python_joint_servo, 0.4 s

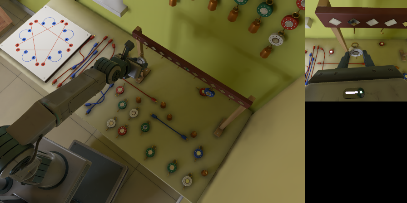R joints 81 15 68 110 159 -22 1, 591 -187 311, 68 -13 -73, -11 -99 7, 41. Torso joints 433. Base. Camera 188 -454 1131, 32 17 -93, 45 -90 -1
arm.servo_j([1.418, 0.263, 1.184, 1.917, 2.773, -0.381, 0.025])
arm.gripper.move(0.041)
torso.move(0.433)
base.move(0.000, 0.000, 0.000)

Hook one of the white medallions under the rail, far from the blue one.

arm.servo_j([1.447, 0.261, 1.232, 1.919, 2.758, -0.363, 0.153])
arm.gripper.move(0.037)
